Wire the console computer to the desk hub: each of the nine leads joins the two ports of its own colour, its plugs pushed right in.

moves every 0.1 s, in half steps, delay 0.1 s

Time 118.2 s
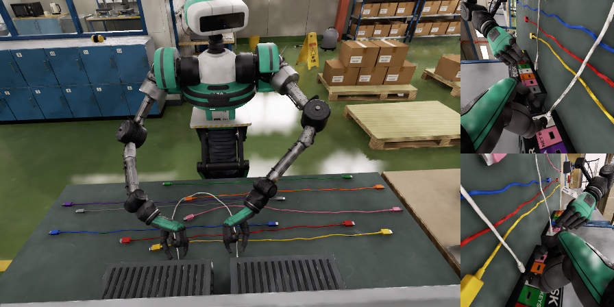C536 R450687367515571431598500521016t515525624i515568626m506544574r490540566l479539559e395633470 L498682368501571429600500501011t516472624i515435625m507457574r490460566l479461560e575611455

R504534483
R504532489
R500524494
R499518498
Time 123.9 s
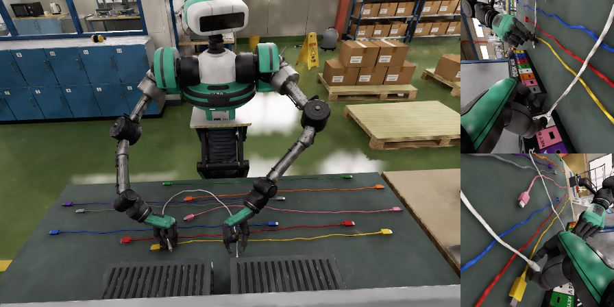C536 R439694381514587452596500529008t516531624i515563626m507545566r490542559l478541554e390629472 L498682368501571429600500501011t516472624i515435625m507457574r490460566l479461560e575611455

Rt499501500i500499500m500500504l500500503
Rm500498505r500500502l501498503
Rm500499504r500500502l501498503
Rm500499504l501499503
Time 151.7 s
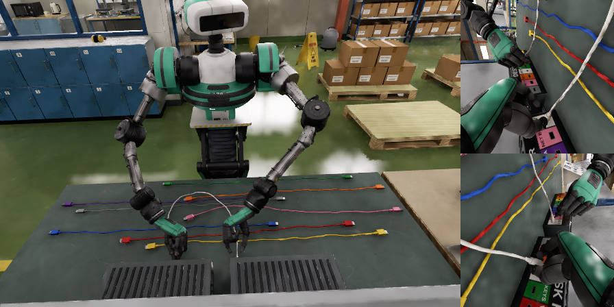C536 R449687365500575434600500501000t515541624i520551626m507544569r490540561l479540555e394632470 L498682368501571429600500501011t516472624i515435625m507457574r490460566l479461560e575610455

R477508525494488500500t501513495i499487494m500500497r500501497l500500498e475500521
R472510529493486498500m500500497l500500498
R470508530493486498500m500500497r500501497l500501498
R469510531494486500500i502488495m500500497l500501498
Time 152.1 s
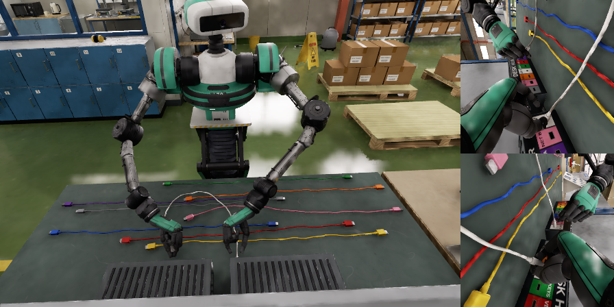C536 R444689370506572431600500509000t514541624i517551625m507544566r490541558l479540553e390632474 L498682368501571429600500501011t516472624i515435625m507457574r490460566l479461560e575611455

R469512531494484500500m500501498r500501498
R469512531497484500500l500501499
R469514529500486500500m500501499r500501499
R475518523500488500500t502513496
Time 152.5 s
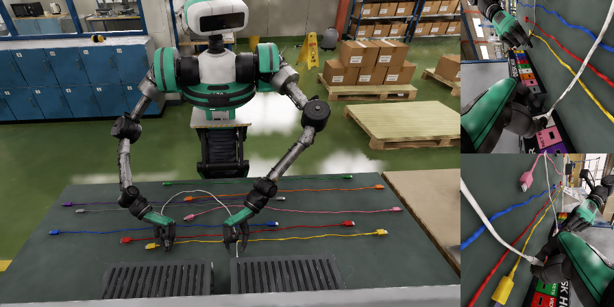C536 R438692377514570430598500520000t514541624i517551625m507545563r490542556l478541551e387633480 L498682368501571429600500501011t516472624i515435625m507457574r490460566l479461560e575611455

R483518517500492500500
R494510508500496500500
hold
hold
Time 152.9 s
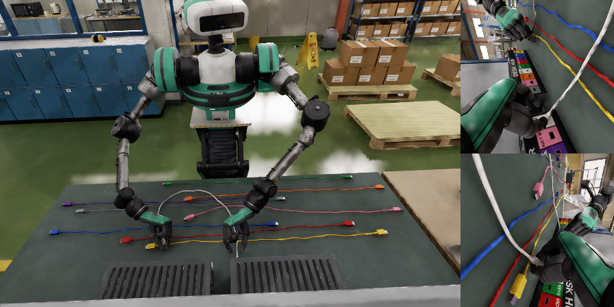C536 R435694380518570431597500525000t514541624i517551625m507545563r490542556l478541551e386633482 L498681368501571429600500501011t516472624i515435625m507457574r490460566l479461560e575611455

hold
R503500495
R507502489
R508502485
R507500486
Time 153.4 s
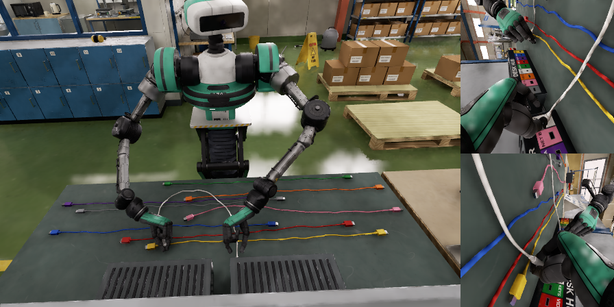C536 R436695379518570431597500525000t514541624i517551625m507545563r490542556l478541551e387634480 L498681368501571429600500501011t516472624i515435625m507457574r490460566l479461560e575611455

R505500493
hold
hold
Rt501506498i501494498
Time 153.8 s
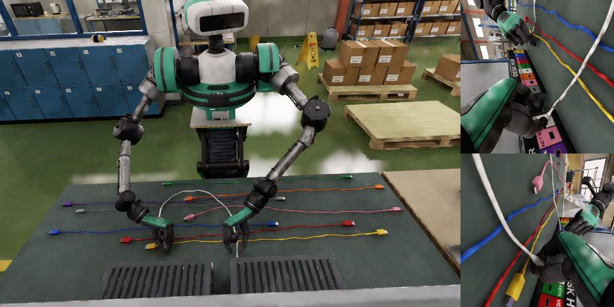C536 R437695377518570431597500525000t514541624i517551625m507545563r490542556l478541551e388634479 L498682368501571429600500501011t516472624i515435625m507457574r490460566l479461560e575611455

Rt500499500i500499500
Ri500501500
Rt500499500i500501500
Rt501499500i500502500
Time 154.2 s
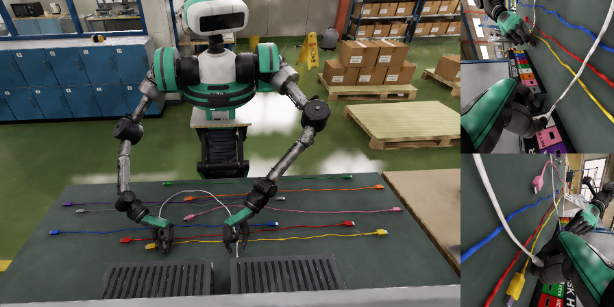C536 R437695377518570431597500525000t514539625i517552625m507545563r490542556l478541551e388634479 L498682368501571429600500501011t516472624i515435625m507457574r490460566l479461560e575611455

Rt500498500i499503500
Rt501492500i499510500m500499504r500500503l500499501
Rt500490500i498515499r500499504l501498505
Ri498515499m500499508r500498507l500499504
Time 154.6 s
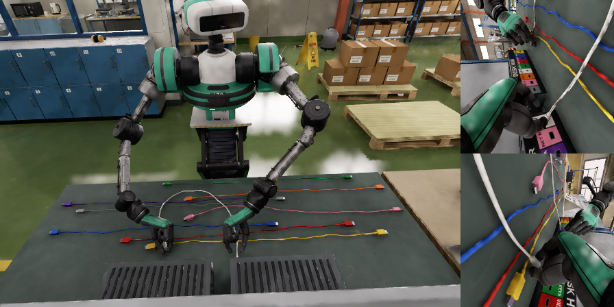C536 R437695377518570431597500525002t515534625i516558625m507544565r490542557l478541552e388634479 L498682368501571429600500501011t516472624i515435625m507457574r490460566l479461560e575611455

Rt500496500i499506500m500500505
Ri500500501m500501504r500500503l500500502
Ri501497501m500500502r500500502
Ri500497500m500500502r500500502
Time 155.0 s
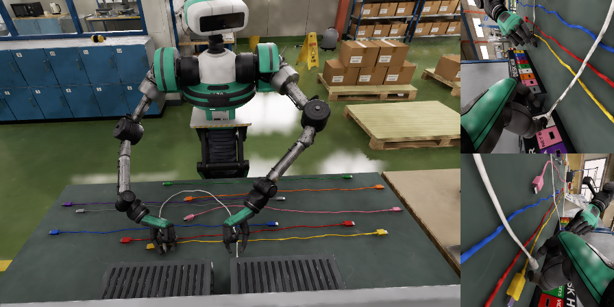C536 R437695377518570431597500525012t514529625i515568625m507544571r490541563l478540556e388634479 L498682368501571429600500501011t516472624i515435625m507457574r490460566l479461560e575611455

Rm499500502l500500502
Rm499500502r500500502
hold
R500500500500496500500m500500501l501500501
R498500501500488500500l501499501
R498498501500486500500t501500500
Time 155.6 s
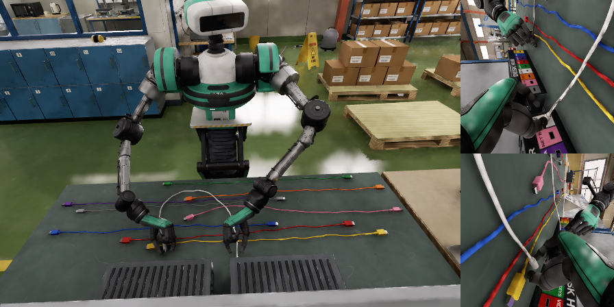C536 R437695377519570431596500526011t514528625i515566625m506544574r490540566l478540559e389634479 L498681368501571429600500501011t516472624i515435625m507457574r490460566l479461560e575611455

hold
hold
hold
R496496508500496500500t500501500
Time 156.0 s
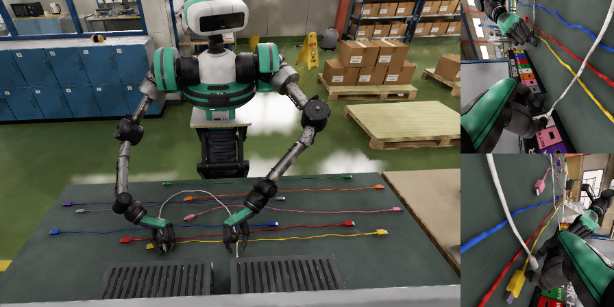C536 R437695377523570433595500532011t515528625i515566625m506544574r490540566l479539559e390634477 L498682368501571429600500501011t516472624i515435625m507457574r490460566l479461560e575611455

R490492516500492500500t500506499i501496499r500500499
R487494519500494500500t500502500i500498500
R490498519500496500500t500502499
R494502515t501506498i501495499m500500499r500500499l500501499
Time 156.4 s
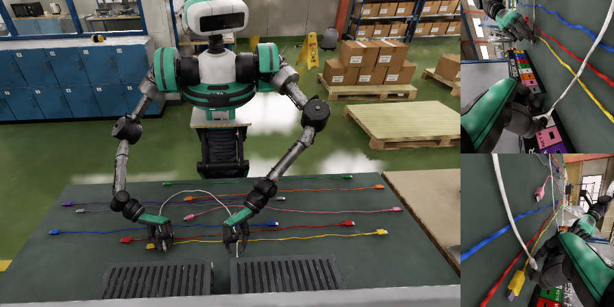C536 R435694380525570434593500536007t515532624i515564625m506544574r490540566l479539559e388633479 L498682368501571429600500501011t516472624i515435625m507457574r490460566l479461560e575611455

R496500511t500499500i500501500m500500501r500500501l500501500
Rt500503499i500497499m500500499r499500500
Rt500506498i500493498m500500497r500500497l500500498
Rt501510497i502490497r500500497
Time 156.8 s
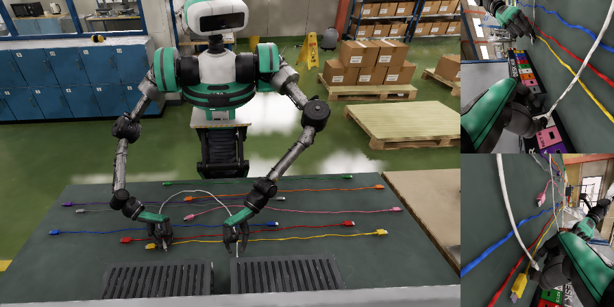C536 R434694382526570434593500536003t515534623i516561624m506544573r490540566l479540559e386633481 L498681368501571429600500501011t516472624i515435625m507457574r490460566l479461560e575611455

Rm500500497r500500497l501500497
Rt501509498i501492498m500500497r500500497l501501498
Ri501492497m500500497l501501498
R498498501t501509497i501491497m500500497r500500497l500500498
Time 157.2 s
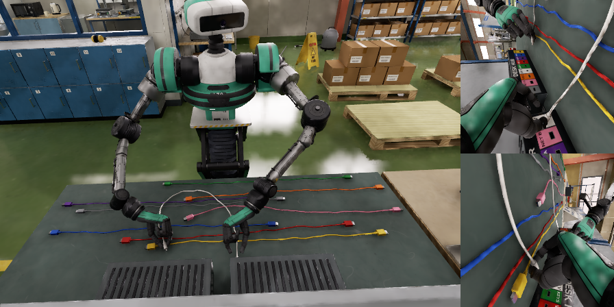C536 R434694382526570434593500536000t516537623i516559624m506544569r490540561l479540556e386633481 L498682368501571429600500501011t516472624i515435625m507457574r490460566l479461560e575611455

Rt501510497i502490497m500500497r500500497l500500498
R500498500i501490497m500500497l500500498
Rm500500497r500501497l500501498
hold
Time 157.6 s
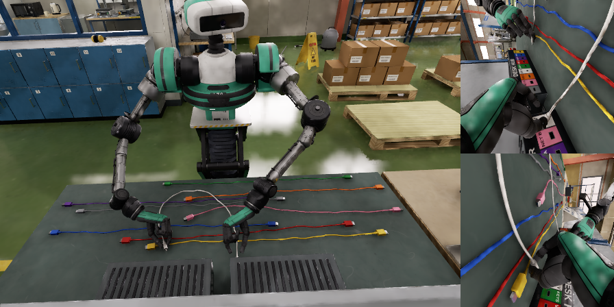C536 R434694382526570434593500536000t516537623i516559624m506544565r490540558l479540553e386633481 L498682368501571429600500501011t516472624i515435625m507457574r490460566l479461560e575611455

Ri502489497m500501498l500501498
Rt501511497r499501499
hold
hold
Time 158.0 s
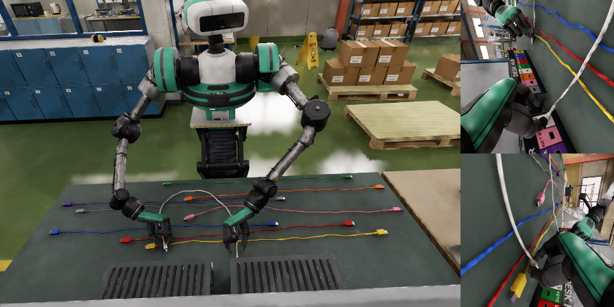C536 R434694382526570434593500536000t516537623i516559625m506545563r490542556l478542551e386633481 L498682368501571429600500501011t516472624i515435625m507457574r490460566l479461560e575611455

Rt501512496i501487495r500502499
Rt501508497i501491497r500501500
Rt500502499i501497499
Rt500499500i501501500r500499500
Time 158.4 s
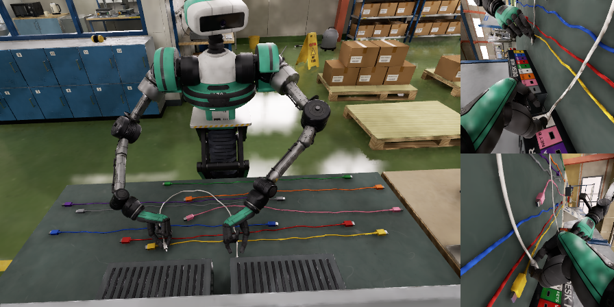C536 R434694382526570434593500536000t516537624i516559625m506545563r490543556l478542551e386633481 L498682368501571429600500501011t516472624i515435625m507457574r490460566l479461560e575611455

Ri500501500r500499500
hold
R500502500
hold
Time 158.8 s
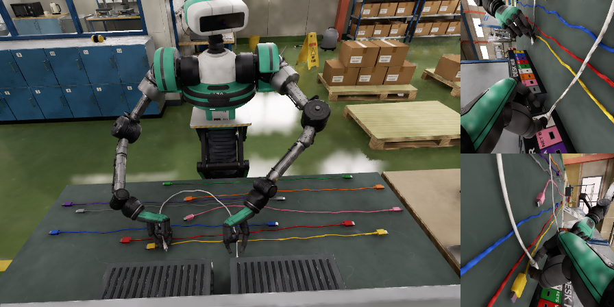C536 R434694382526570434593500536003t515535624i516561625m506545563r490542556l478542551e386633481 L498682368501571429600500501011t516472624i515435625m507457574r490460566l479461560e575611455

hold
Rt499498500i499501500m500499503r500499502l500499502
Rt500503499i500496499m500499511r500499509l501497508
R500502500t501509497i501491497m500499507r500499506l501498506
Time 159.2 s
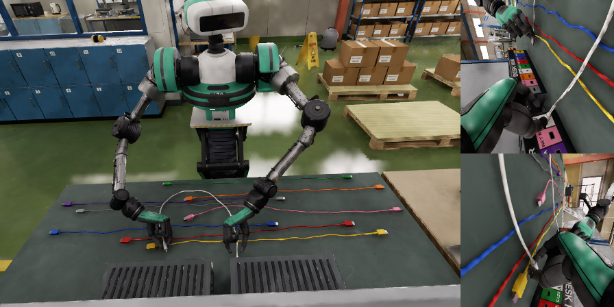C536 R434694382526570434593500536002t515535624i515561625m507543567r490541559l478540554e386633481 L498682368501571429600500501011t516472624i515435625m507457574r490460566l479461560e575611455

Rt501513496i502487496m500500501r500501501l501500501
Rr500500497
Rm500500497r500500497
Rm500500497r500501497l500501498
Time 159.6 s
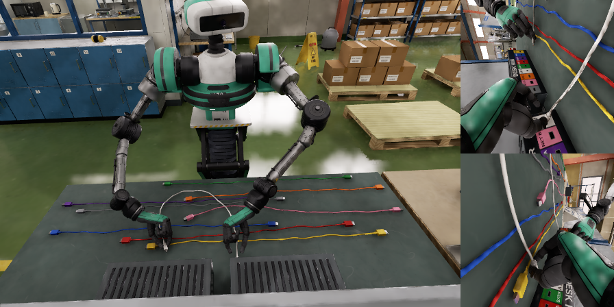C536 R434694382526570434593500536000t515537623i516559625m507544568r490541560l479540555e386633480 L498682368501571429600500501011t516472624i515435625m507457574r490460566l479461560e575611455

Rm500500497r500501497l500501498
Rm500500497l500501498
Rm500501497r500501498l500501498
hold
hold
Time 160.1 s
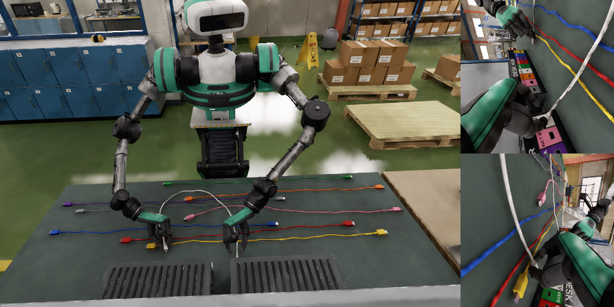C536 R434695382526570434593500536000t515537623i516559625m507545563r490542557l478542551e386633480 L498682368501571429600500501011t516472624i515435625m507457574r490460566l479461560e575611455

Rt501508498i501492498
Rt500502499i500498499
Rt500499500i500501500m500500501
Rt500499500i500501500
Rt500498500i500501500
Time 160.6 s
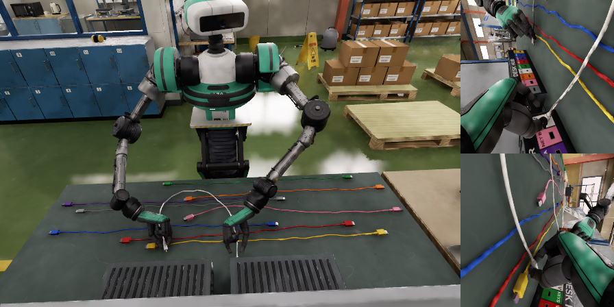C536 R434695382526570434593500536002t515536623i516560625m507545563r490542556l478542551e386633480 L498682368501571429600500501011t516472624i515435625m507457574r490460566l479461560e575611455

Ri500501500
hold
hold
Rt501498500m500500502r500498504l500498504
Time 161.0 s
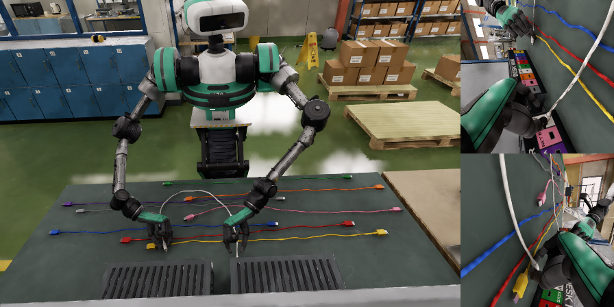C536 R434695382526570434593500536004t515534623i516561625m507545564r490542556l478542551e386633480 L498682368501571429600500501011t516472624i515435625m507457574r490460566l479461560e575611455

Rt500497501i499501500m500497505r500499504l500499503
Rt500497501i499502500r500499503l501497504
R501498502m500498504r500499505l501499504
Rt500499500l501499504
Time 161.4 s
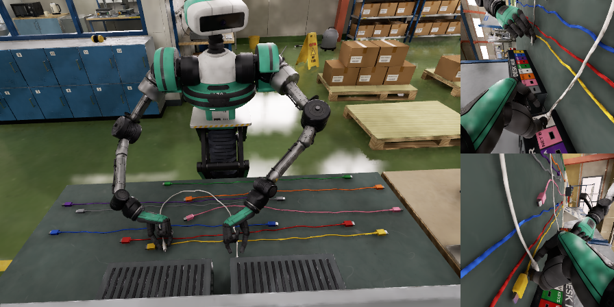C536 R434695382526570434593500536007t515531624i515563625m507542569r490541561l479539555e386633481 L498682368501571429600500501011t516472624i515435625m507457574r490460566l479461560e575611455

R498498501m500500502r500500504
Rm499500502
Rl500500501
Rm500501502r500500501
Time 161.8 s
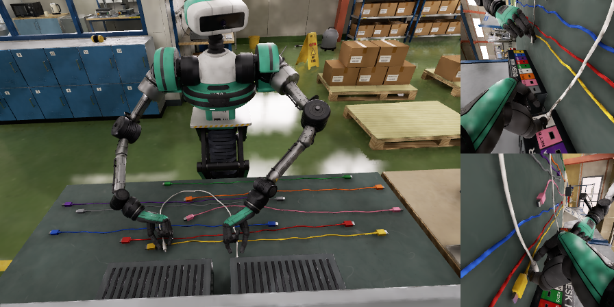C536 R434694382526570434593500536007t515530624i515564625m506541571r490540565l479539559e386633481 L498682368501571429600500501011t516472624i515435625m507457574r490460566l479461560e575611455

Rt500503500i500498500m500502503
Rt500504500i500496500
Rt500504500
R500498500t500504500i500496500
Rt500504500i500496500
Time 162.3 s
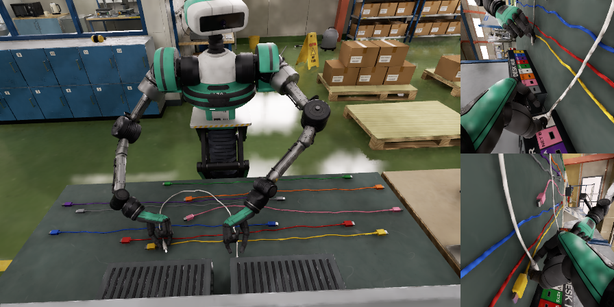C536 R434694382526570434593500536004t515534624i515561625m506543574r490540566l479539559e386633481 L498682368501571429600500501011t516472624i515435625m507457574r490460566l479461560e575611455

Rt500499500i500495500
Rt501503499i501496499
Rt501509497i501492497m500500497r500500498l500501498
Rt502516495i502488495r500500497l501500497
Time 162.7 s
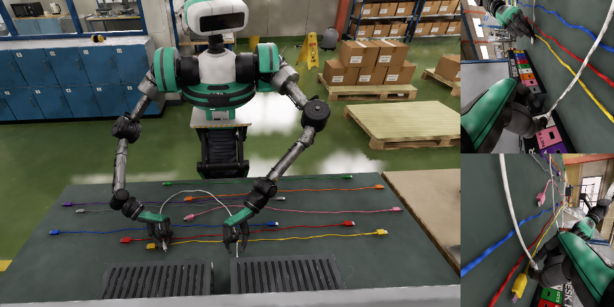C536 R434694382526570434593500536002t515534625i516558626m506543574r490540566l479539559e386633481 L498682368501571429600500501011t516472624i515435625m507457574r490460566l479461560e575611455

Rm500500497l501500497
Ri502488495m500500497r500500497l501501497
Rm500500497r500500497l500500497
Rm500500497l500500498
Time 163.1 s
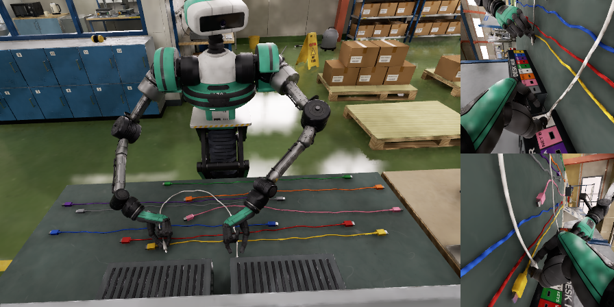C536 R434694382526570434593500536000t515536624i516558625m506544570r491540562l479540555e386633481 L498682368501571429600500501011t516472624i515435625m507457574r490460566l479461560e575611455

Rm500500497r499500497l500500498
hold
Rt501514495m500500497r500501497l500501498
hold
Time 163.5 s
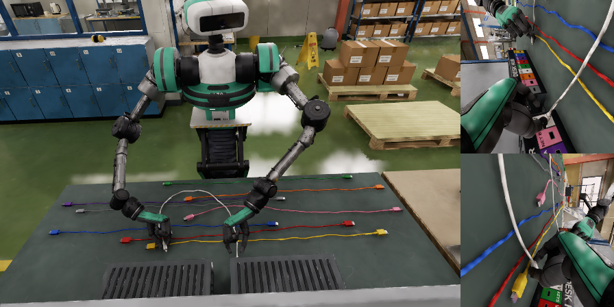C536 R434694382526570434593500536000t515536624i516558625m506544566r490540558l479540553e386633481 L498682368501571429600500501011t516472624i515435625m507457574r490460566l479461560e575611455

Rm500500497r500501498
Ri502487496m500501498r499501499l500501499
hold
hold
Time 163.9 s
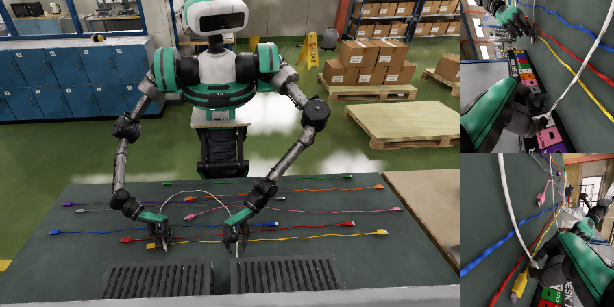C536 R434694382526570434593500536000t515536624i516558625m507545564r490541557l478541551e386633481 L498682368501571429600500501011t516472624i515435625m507457574r490460566l479461560e575611455

R511484488502504499500t501513496m500500499r500502499
R522470476503508500500
R531472469503516500500t501512496i502488495e505490481
R536484465504522502500t501511496i502489496e509494479
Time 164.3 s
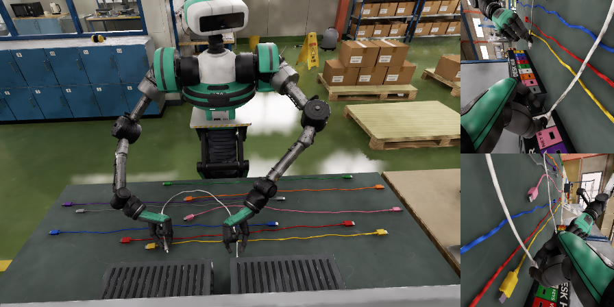C536 R438690378522571433595500530000t515536624i516558625m507545563r490543556l478541551e387632478 L498681368501571429600500501011t516472624i515435625m507457574r490460566l479461560e575611455

R539490462504524502500e516498479
R540490464503524500500e518500477
R536490465501524502500
R530492467501522502500
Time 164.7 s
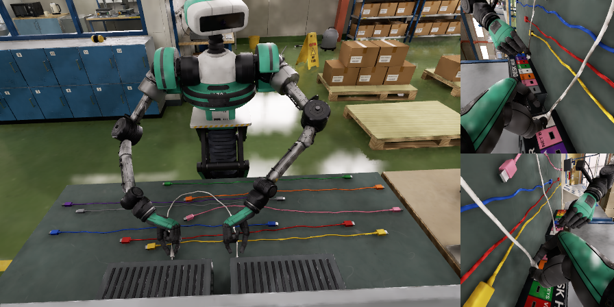C536 R445688371511573433599500515001t515536624i516558625m507545563r490543556l478541551e390632474 L498682368501571429600500501011t516472624i515435625m507457574r490460566l479461560e575611455

R524494469503520500500
R518498475503516500500
R510500487500508500500
hold
